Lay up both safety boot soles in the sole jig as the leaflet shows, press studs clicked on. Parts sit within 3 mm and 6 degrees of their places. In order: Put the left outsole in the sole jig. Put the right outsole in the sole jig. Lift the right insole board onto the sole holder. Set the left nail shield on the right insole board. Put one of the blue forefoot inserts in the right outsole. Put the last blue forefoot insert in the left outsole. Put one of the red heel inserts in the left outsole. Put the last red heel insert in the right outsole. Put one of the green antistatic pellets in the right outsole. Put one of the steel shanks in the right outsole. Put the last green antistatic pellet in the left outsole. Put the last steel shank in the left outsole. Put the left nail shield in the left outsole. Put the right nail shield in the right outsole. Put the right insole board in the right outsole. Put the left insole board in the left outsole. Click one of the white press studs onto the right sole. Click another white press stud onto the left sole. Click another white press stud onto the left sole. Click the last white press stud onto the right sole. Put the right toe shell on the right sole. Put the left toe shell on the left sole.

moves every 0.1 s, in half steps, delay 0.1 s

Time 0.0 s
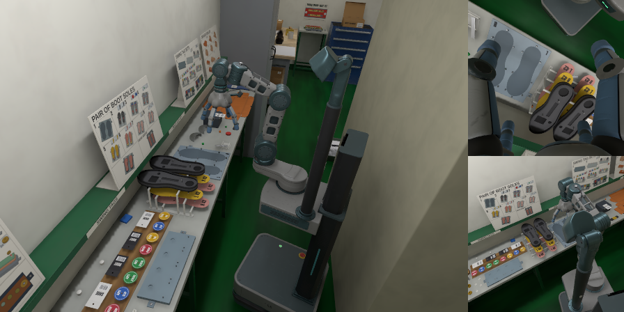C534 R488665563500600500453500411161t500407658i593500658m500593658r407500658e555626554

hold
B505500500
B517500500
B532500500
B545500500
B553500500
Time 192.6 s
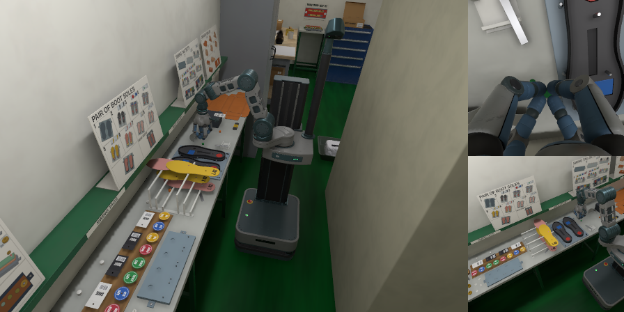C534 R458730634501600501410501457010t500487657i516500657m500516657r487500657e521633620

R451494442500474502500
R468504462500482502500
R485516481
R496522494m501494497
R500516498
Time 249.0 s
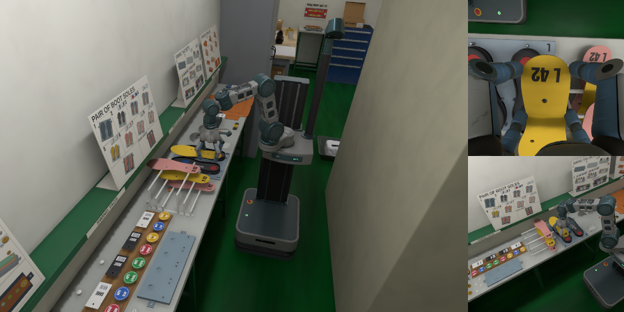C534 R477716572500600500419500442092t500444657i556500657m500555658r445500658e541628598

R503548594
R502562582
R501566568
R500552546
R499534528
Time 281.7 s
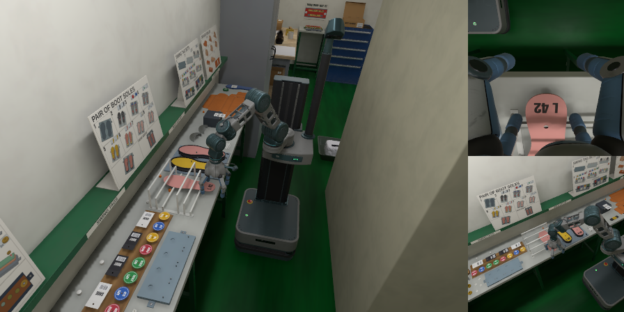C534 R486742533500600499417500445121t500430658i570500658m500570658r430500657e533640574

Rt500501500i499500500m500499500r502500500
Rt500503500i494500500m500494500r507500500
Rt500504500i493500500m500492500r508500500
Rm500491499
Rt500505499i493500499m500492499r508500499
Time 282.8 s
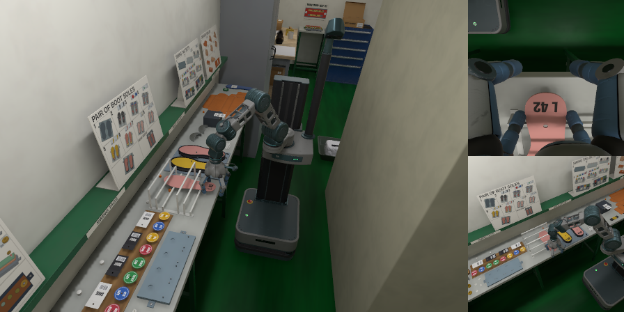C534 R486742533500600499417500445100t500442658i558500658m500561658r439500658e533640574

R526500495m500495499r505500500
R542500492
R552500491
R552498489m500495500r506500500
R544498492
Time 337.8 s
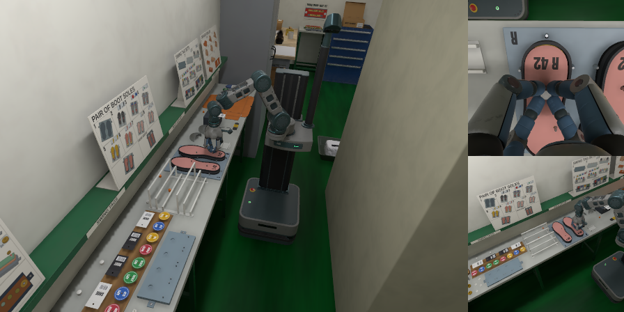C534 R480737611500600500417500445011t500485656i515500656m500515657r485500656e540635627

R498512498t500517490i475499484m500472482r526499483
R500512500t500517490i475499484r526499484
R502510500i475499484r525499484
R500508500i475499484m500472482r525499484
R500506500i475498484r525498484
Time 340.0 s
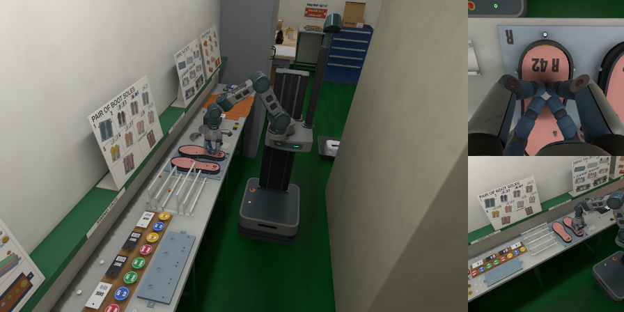C534 R479740611499600500417499444010t500486656i514500656m500514656r486500656e539636626

hold
R500500500500500500500
hold
hold
hold
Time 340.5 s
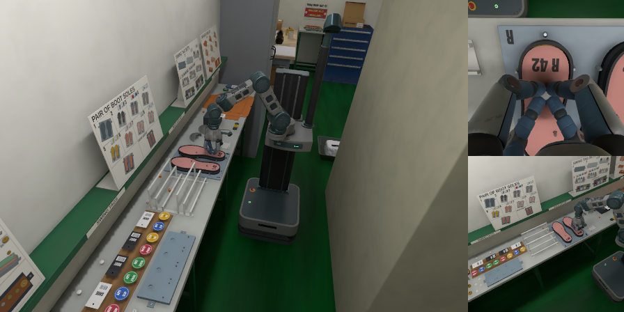C534 R479740611499600500417499444010t500486656i514500656m500514656r485500656e539636626

Rt500515492i478500486m500476485r522500486
Rt500506497i491500495m500490495r510500495
Rt500499500i501500500m500501500r499500500
Rt500497500i503500500m500503500r497500500
Rt500496500i504500500m500504500r496500500
hold
Rm500503500
Rt500499500m500503500
Rm500502500
R502494500
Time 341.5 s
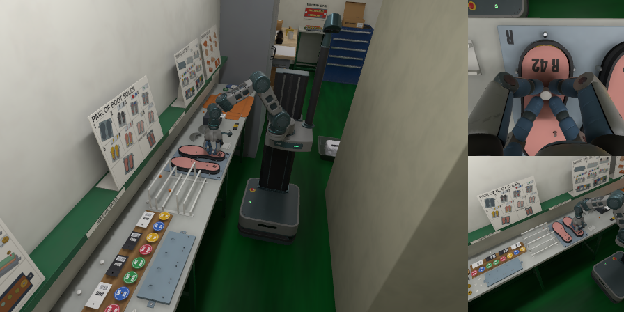C534 R479740611499600500417499444021t500481656i519500656m500520657r481500656e539636626

R504486502500500498500
R504480502t500499501i502500501r499500501
R502480502500500498500t500498501m500501501r498500501
R500486500t500498501i503500501r497500501
Rt500498501m500501501
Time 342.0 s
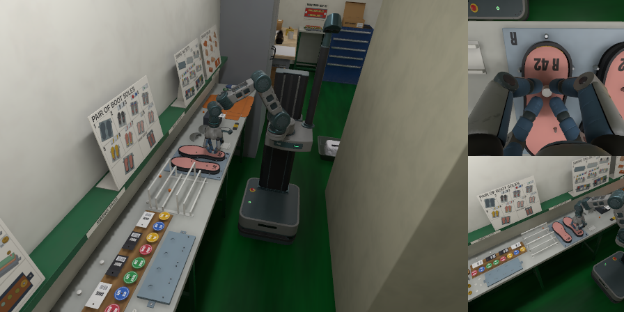C534 R480736611500600500417500444023t500479657i520500657m500521657r480500657e540635627

Rm500501500
hold
hold
Rt500505500i496500500m500495500r505500500
hold
Rt500506500i496500500m500495500r505500500
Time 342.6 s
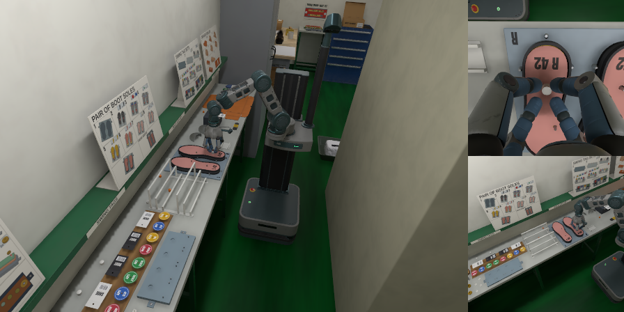C534 R480736611501600500417500444019t500481658i520500657m500519657r481500657e540635627

Rt500506500i496500500m500495500r505500500
Rt500506500i496500500m500495500r505500500
Rt500506500i496500500m500495500r505500500
Rt500506500i496500500m500495500r505500500
Rt500506500i496500501m500495500r505500500
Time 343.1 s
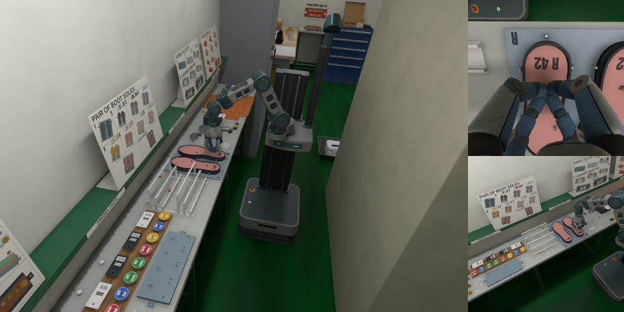C534 R480736611501600500417501444004t500490658i514500657m500513658r487500658e540635627

Rt500505499i496500500m500495500r506500500
Ri494500500m500494500r507500499
Ri493500499m500494499
Ri492500499
Rt500507497i493500496m500492496r510500496
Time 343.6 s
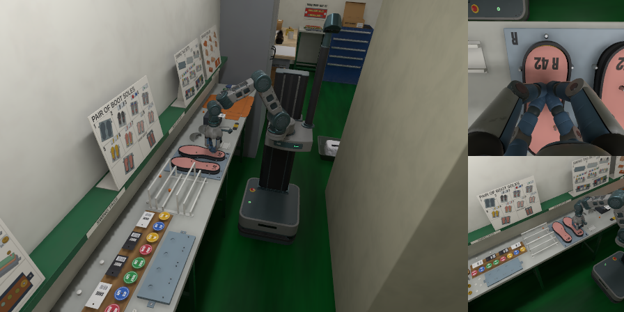C534 R480736611501600500417500444000t500491659i512500659m500510659r488500660e540635627

hold
Rt500506497i494500496r508500496
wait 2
Rm500492496r509500496
Ri493500496r509500495
hold
R500502502r508500495
R500506502
R500510500t500505497
R502512500t500506497
R502514500m500493496
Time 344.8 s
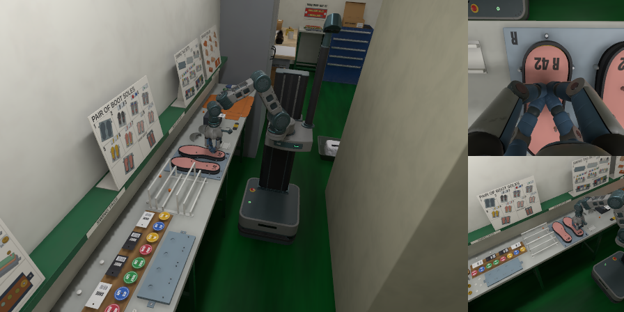C534 R480737611500600500417500444000t500491659i512500658m500509659r488500659e540635627

R502518500t500510494i487500493m500487492r515500492
R502520500502500498500t500511494i485500492m500485492r516500491
R502524500t500512494i484500492m500484492r518500491
R504528502t500513493i483500491m500483491r519500490
R504526502t500514493i482500490m500482490r520500489
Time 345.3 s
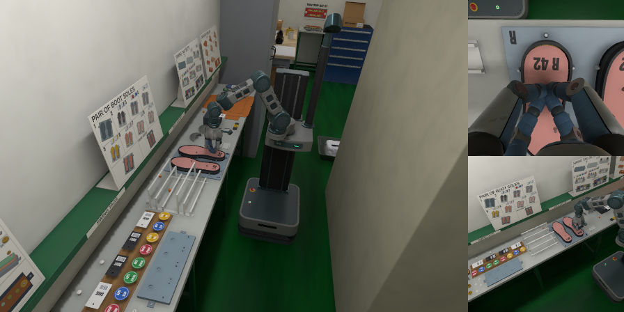C534 R480737611499600500417500444000t500492658i512500658m500509658r489500659e539636626

R504522500
R504516500t500512494i486500492m500485492r517500491
R504512500t500513494i484500492m500484492r519500491
R502508500t500514493i483500491m500483491r520500490
Ri482500490m500481490r521500489
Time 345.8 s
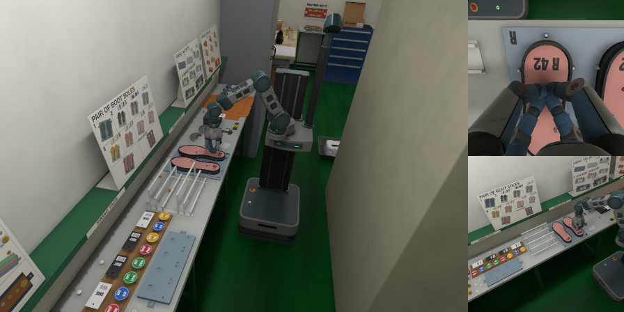C534 R480737611500600500417500444000t500492659i512500658m500509658r489500659e540635626

Rt500515491i480500488m500480488r522500487
Rt500516491i479500488m500479487r523500486
Rt500517490i478500487m500478486r524500485
Ri477500486m500477485r525500484
R504496500t500518489i476500485m500476484r527500483
R508478500t500519489i475500485m500475484
R522462497i474500484m500474483r529500482
R540454492t500519488i473500483m500473482r530500481
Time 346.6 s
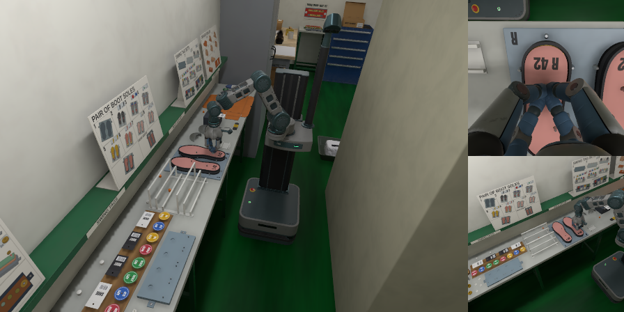C534 R481734611501600501417501444000t500492659i511500658m500508658r489500659e543634627

R546464490i473500482m500472481r530500480
R540478492t500520487i472500481r531500479
R526490495t500521486i470500479m500470479r533500477
Rt500522486i469500479m500469478
Rt500521486i470500479
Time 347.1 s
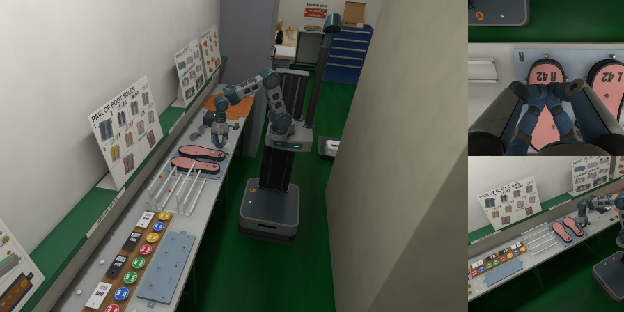C534 R490728609500600501417501444000t500493658i511500658m500508658r490500659e552631627

Rt500515491i479500487m500478486r524500485
Rt500509495i488500493m500487493r515500492
Rt500504497i495500497m500495497r507500496
Rt500504497i495500497 B504500500
Rt500504497 B509500500
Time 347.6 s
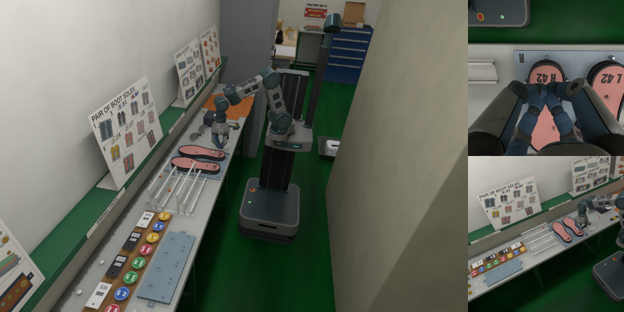C534 R490728609501600501417501444000t500491658i512500658m500509659r488500660e551631626

B515500500
B521500500
Rr508500496 B526500500
Ri495500497r507500496 B531500500
B537500500
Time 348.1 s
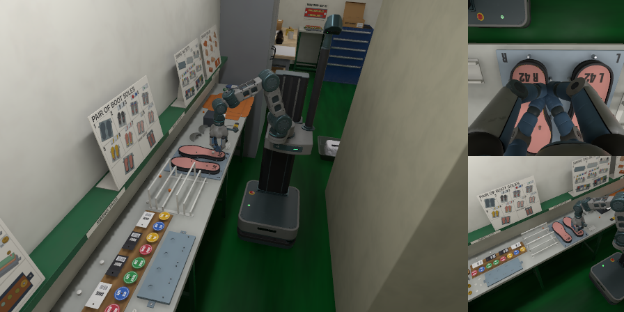C534 R487728597501600501417501445000t500491658i513500658m500509658r488500659e548631614

B542500500
Rt500504498m500495497 B546500500
B550500500
B555500500
Rr507500496 B559500500
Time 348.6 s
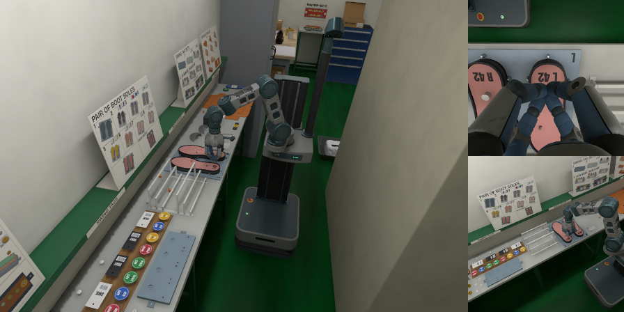C534 R481728572501600501417501445000t500491658i513500658m500510658r488500659e543631589

Rt500503498m500495497 B562500499
B564500499
B567500499
Rm500495497r506500497 B570500499
Rt500503498 B572500499
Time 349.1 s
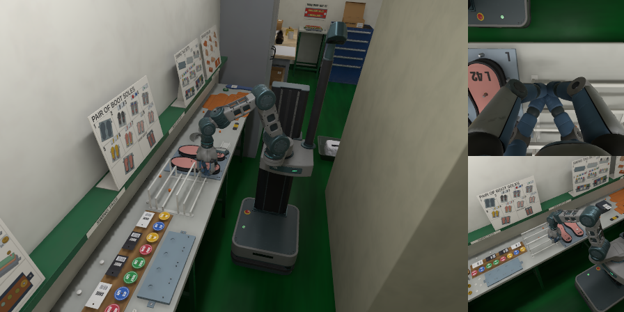C534 R474728537501600501417501445000t500491658i513500658m500510658r488500658e535631554

B572500499
B573500499
B574500499
B574500499
B573500499
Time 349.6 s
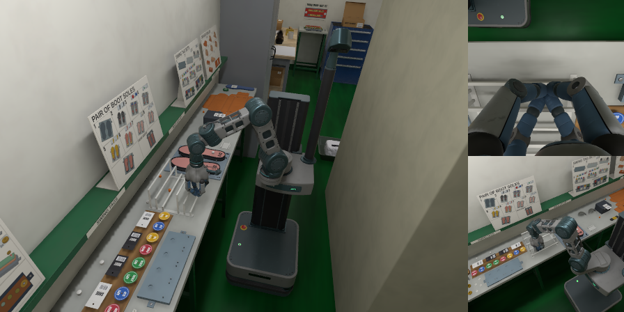C534 R465728498501600501416501445000t500490657i513500658m500510657r488500658e527631515

B572500499
B571500499
B570500499
Rt500503498 B567500500
B564500500
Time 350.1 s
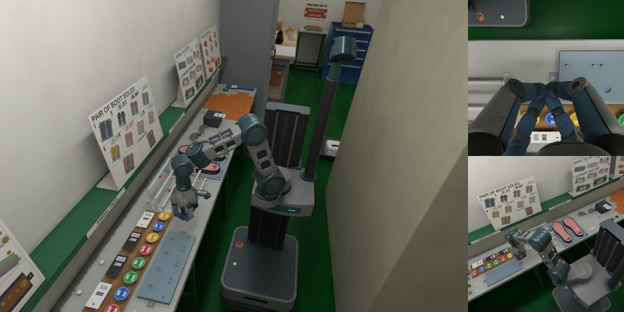C534 R456728461501600501416501445000t500490657i513500658m500510657r488500658e518631478

Ri496500497 B561500499
B558500499
B554500499
Rr505500497 B550500500
Rt500499500i500500501m500500499r501500499 B545500500
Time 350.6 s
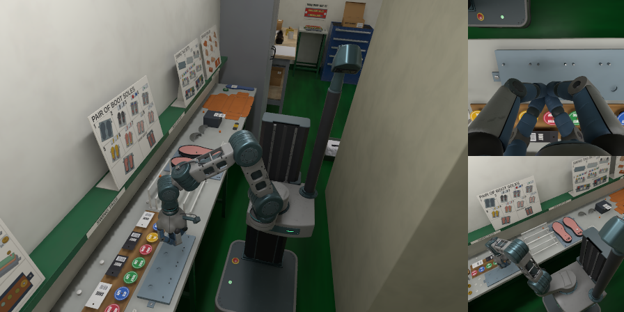C534 R450728431501600501416501446000t500490657i513500657m500510657r488500658e512631448

Rm500500499 B540500500
Ri499500500m500499500 B535500499
Ri497500499m500499500 B531500499
Ri497500499 B525500500
Rm500498500 B520500500
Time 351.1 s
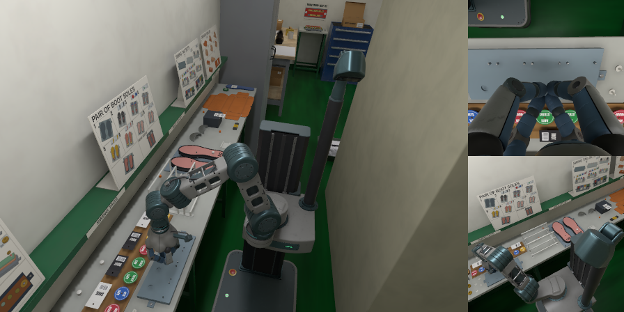C534 R445728413501600501416501446003t500489657i514500658m500511658r487500658e507631430

Rt500498499i498500498m500499498r501500498 B514500500
Rt500499498i497500497m500498497r502500497 B508500500
Rt500500498i496500496m500497496r504500496
Rt500508495i485500491m500486491r515500491
Rt500513492i478500485m500478485r522500485
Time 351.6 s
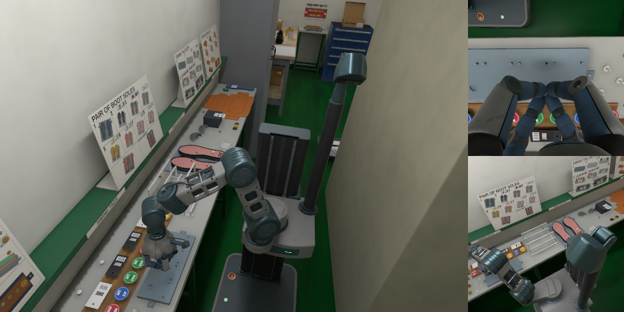C534 R445728409501600501416501446002t500489655i512500656m500509655r488500656e507631426

Rt500506497i487500493m500488493r513500493
Rt500499501i497500499m500498499r502500499
Rt500497501i501500500m500501500r499500500
Rt500498501
Ri499500499
Rt500504498i492500496m500492496r508500496
Rt500512493i481500488m500482488r519500488
Rt500516490i474500482m500475482r525500482
Rt500511494i482500488m500482488r518500488
Rt500504498i491500495m500491495r509500495
Rt500497501i501500500m500501500r499500500
Rt500497502i501500501m500502501r498500501
Ri501500500
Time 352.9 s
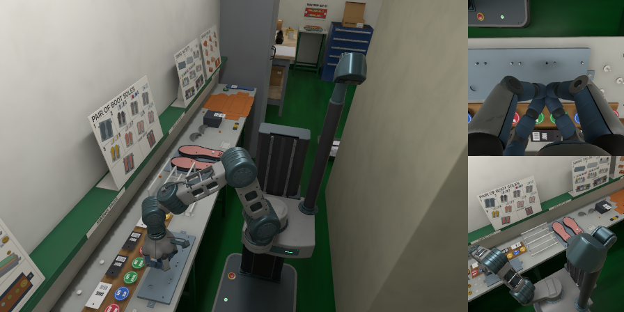C534 R445728409501600501416501446004t500488656i513500656m500511655r486500656e507631426

hold
Rt500506497i491500495m500492495r509500495
Rt500513493i481500488m500481488r519500488
Rt500516490i477500484m500477484r523500484
R500498500t500510494i484500489m500484489r516500489
R492488492500500504500t500502497i492500494m500493494r507500494
R477474483503500510500t500487502i510500501m500512501r489500501
R456458466503498520500t500476504i524500504m500527504r475500504
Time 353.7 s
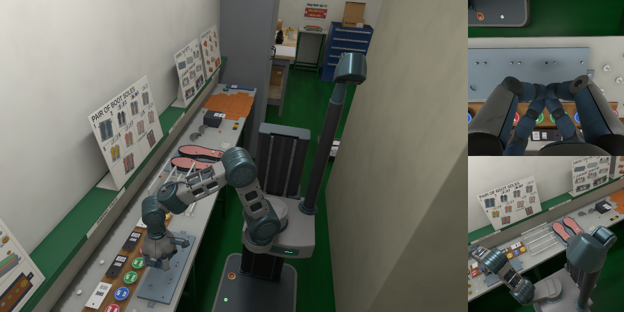C534 R443726409499600501416500446000t500490654i512500654m500509653r488500654e507631426

R433450451505498528500t500476504i525500504m500527505r474500505
R417458440506498536500t500486502i517500503m500518503r483500503
R409476435508500540500t500496500i506500501m500507501r494500501
R403496439508500540500m500501500r500500499
R399510445506498538500t500501500i499500500m500499500r502500500
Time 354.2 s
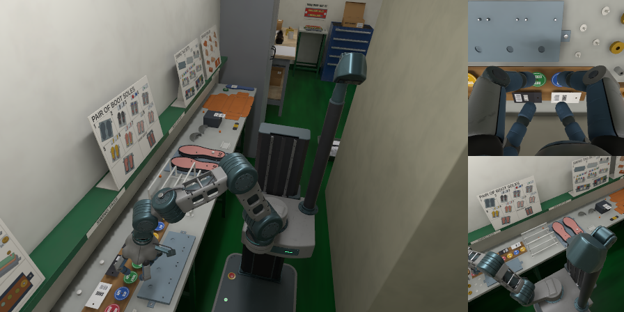C534 R423717395472596506419480444051t500466658i535500658m500535657r464500658e503634417

R392528463506498530500t500501500i498500500m500498500
R391540482503498522500r502500500
R392554500501500514500t500501500
R394560511i499500500m500499500
R405558519i499500500m500499500r501500500
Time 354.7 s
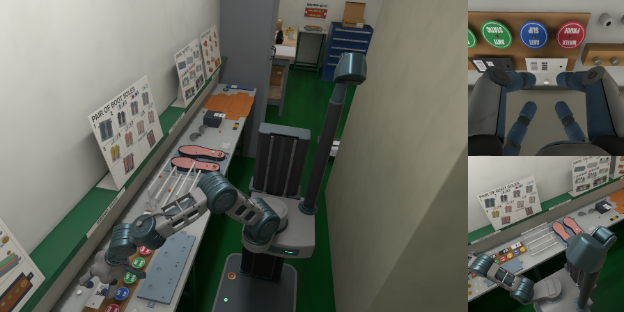C534 R396726389455589509425467443048t500467657i534500658m500534657r466500658e485648410

R415552518r501500500
R439538513i499500500m500499500r501500500
R460524510t500501500i499500500m500499500r502500500
R480512505
Rr501500500
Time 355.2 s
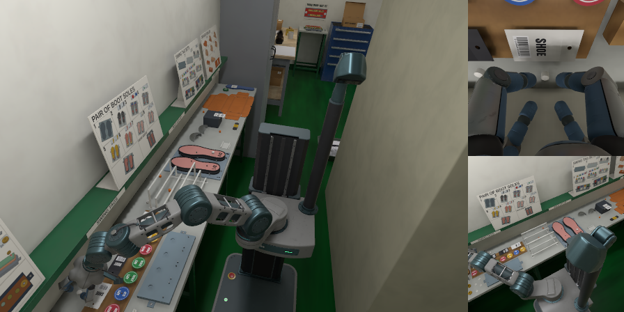C534 R379736392454588509425467443046t500468657i532500658m500532657r468500658e472658412

hold
hold
R490510505
R478522505
R468532508
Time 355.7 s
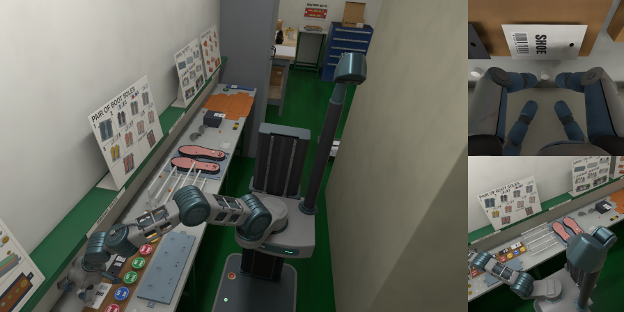C534 R378737393454588509425467443045t500468657i532500658m500532657r468500657e470660412

R468536508
R478532507
R490526501
R496514500
hold
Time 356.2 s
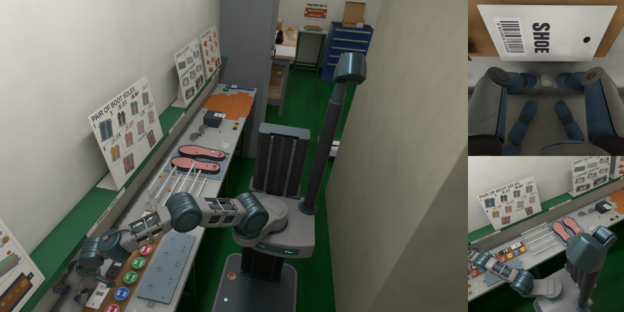C534 R372745394454588509425467443044t500469657i531500657m500532657r468500657e466666413

Rt500499500
hold
R500504500
Rt500511500i489500500m500488500r512500500
hold
Rt500511500i488500500m500488500r512500500
Rt500502499i496500498m500496498r505500498
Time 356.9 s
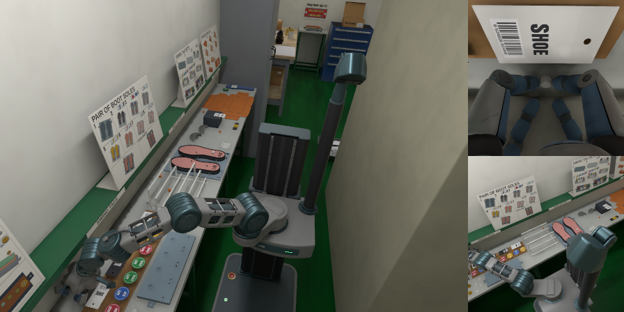C534 R372745394454588509425467443026t500478657i523500658m500523658r478500658e466667413

Rt500502498i495500497m500496497r504500497
hold
Rt500505499i493500498m500495499r504500499
hold
hold
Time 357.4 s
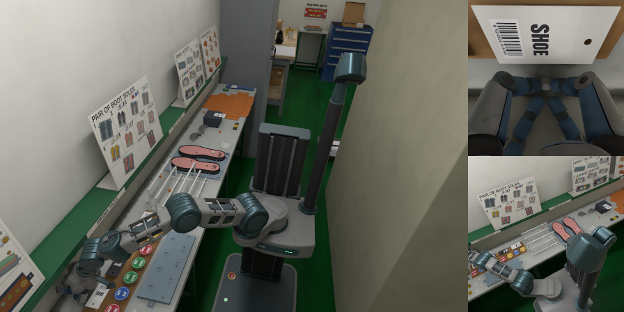C534 R372745394454588509425466443019t500479657i521500657m500516655r484500655e466666413

hold
hold
R504484502
R510472505
R525470517
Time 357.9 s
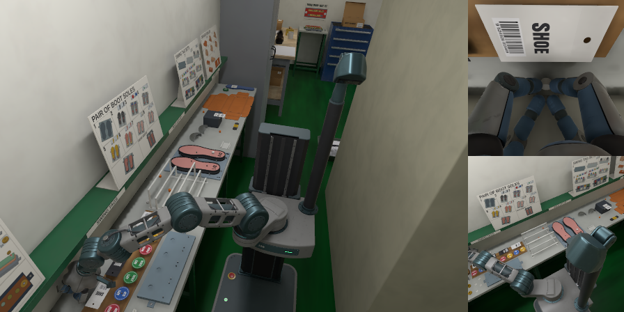C534 R373743394454588509425466443016t500479657i520500657m500514655r485500655e467664413

R540478532
R557482549
R569482563
R576484570502500498500
R578486570
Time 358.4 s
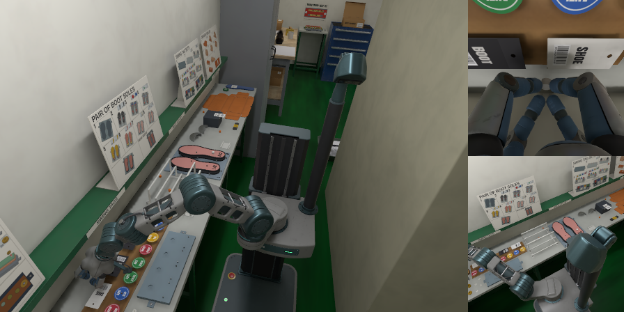C534 R388737407453588509426466442016t500479657i520500657m500514655r485500655e479648419

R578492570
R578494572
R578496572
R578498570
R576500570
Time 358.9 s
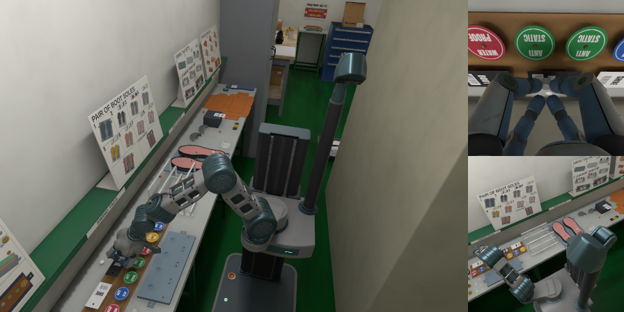C534 R408736426453588509426466442016t500479658i520500657m500514655r485500655e495635428

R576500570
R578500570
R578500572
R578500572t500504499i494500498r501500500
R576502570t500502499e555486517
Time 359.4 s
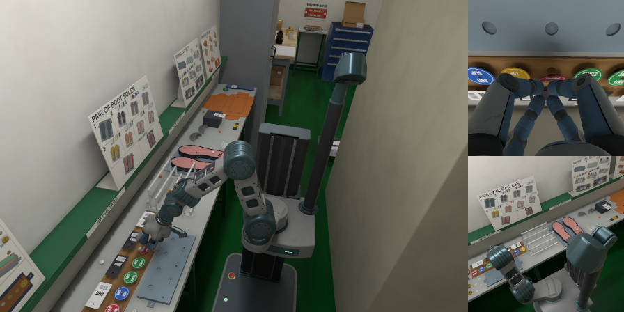C534 R428736444453588509426466442012t500483656i515500655m500514655r485500655e510628435

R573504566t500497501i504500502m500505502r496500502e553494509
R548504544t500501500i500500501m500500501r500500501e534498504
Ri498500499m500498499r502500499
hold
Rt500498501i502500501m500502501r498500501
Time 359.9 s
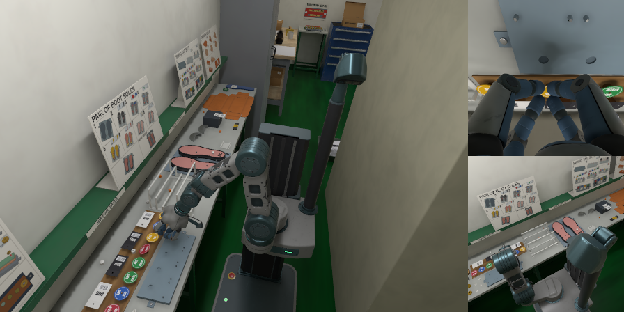C534 R438737453454588509425467442011t500484656i514500655m500514655r486500655e518627436

Rt500501500i498500500m500499500r502500500
R498496498m500498500
R488488493t500499501i503500502m500502502r497500502
R473480485500498496500i504500502
R457482476497492486500
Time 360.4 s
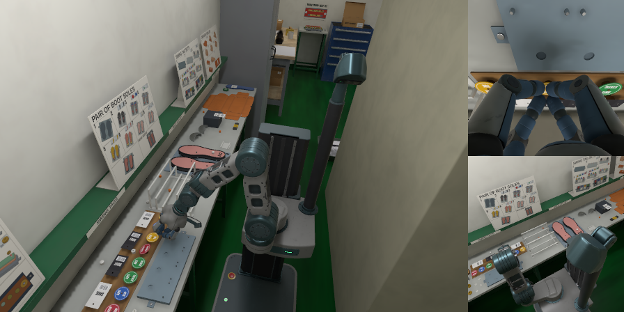C534 R436734451455589509425468442013t500483657i516500657m500515657r484500657e517627436

R440486469493484474500
R424492458490476462500m500501500r499500500
R413494452490474456500
R416494454490474456500
R430496462490478462500
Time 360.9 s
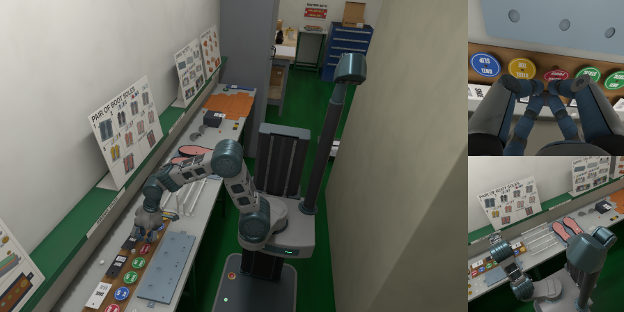C534 R418732441485599496430486430016t500483658i517500657m500517657r482500658e492634440

R453498474493484474500
R473500483495490486500
R488500493496496494500
hold
hold
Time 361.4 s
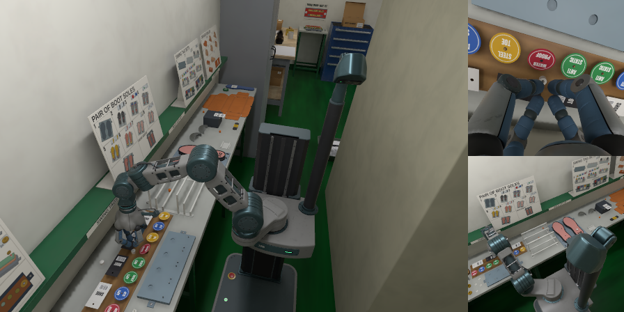C534 R411732437499600492434493425016t500483658i517500657m500517657r482500658e479640443

hold
hold
Rt500494502i510500503m500506502r491500503
Rt500475507i529500507m500525507r471500507
Rt500453507i568500502m500549507r432500502
Rt500438499i586500487m500555502r414500487
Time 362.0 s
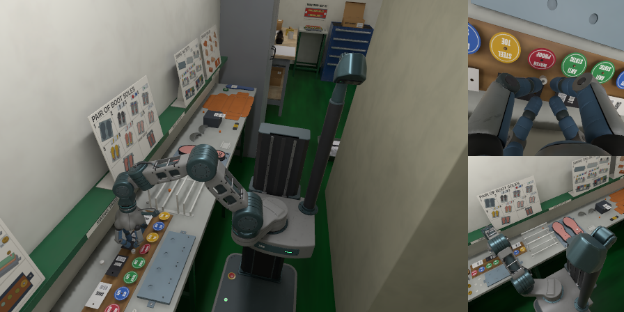C534 R411732437498600491434492425045t500467663i534500663m500531662r466500663e479640443

Ri578500474m500552494r423500474
Rt500477495m500533493
Rt500487495m500520494
Ri508500493
Rt500497498m500501499r497500497
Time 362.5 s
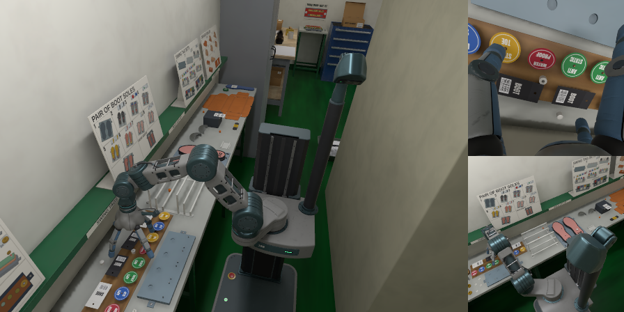C534 R411732437498600491434492425161t500410659i622500640m500591658r378500640e479640443

R498504500502492498500t500511500m500489500
R494512500504484496500t500512500m500489500
R490518501506482496500t500511499m500490499
R492516500506482496500t500511499m500490499
R496510500504488498500t500512500m500489500
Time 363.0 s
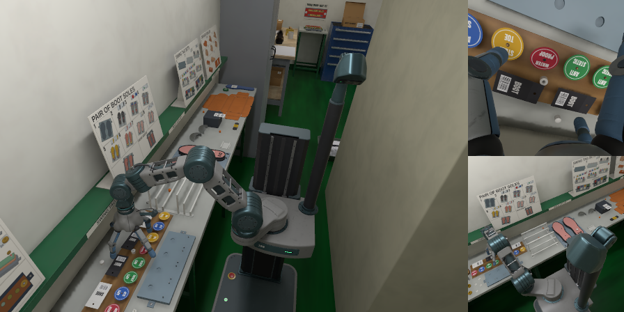C534 R410734437502600494442496418141t500421657i624500638m500580658r376500639e475642442

R498504500t500513500m500489500
Rt500513500m500488500
Rt500512500m500489500
Rt500512500m500489500
Rt500512500m500489500
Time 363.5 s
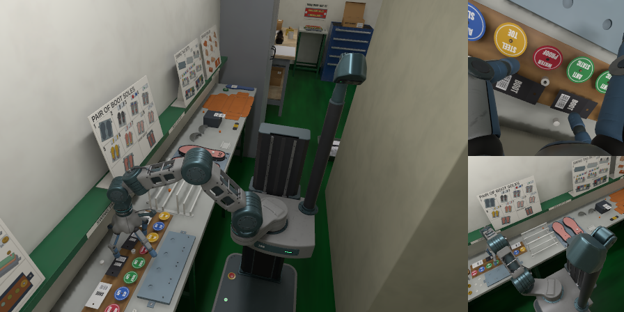C534 R409735437503600495445498416104t500441657i624500638m500564658r376500639e474643442

Rt500512500m500488500
Rt500512500m500488500
Rt500512500m500488500
Rt500512500m500488500
Rt500512500m500487500
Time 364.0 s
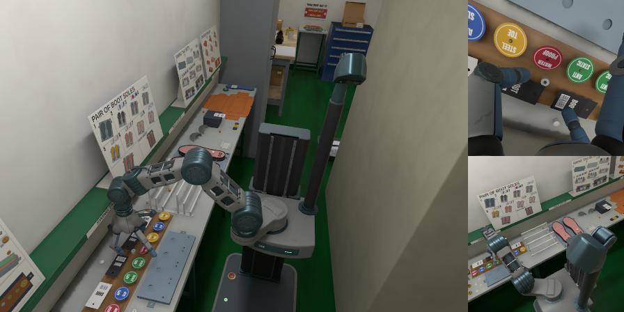C534 R409735437503600495445498416068t500460657i624500638m500547658r376500639e474643442

Rt500512500m500487500
Rt500512500m500487500
Rt500510500m500487500
Rt500505500m500487500
Rt500503499m500495498
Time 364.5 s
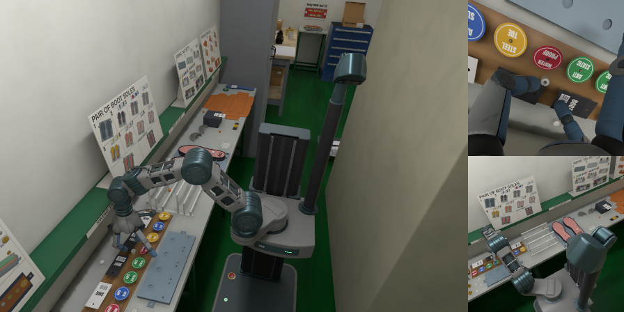C534 R409735437503600495445498416031t500478658i624500638m500528658r376500639e474643442

Rt500513494i496500503m500482491r502500502
Rt500505498i499500501m500492497r500500499
Rt500510495i495500504m500482492r502500502
Rt500513492i493500505m500477486r505500504
Rt500496502i502500498m500505503r499500499
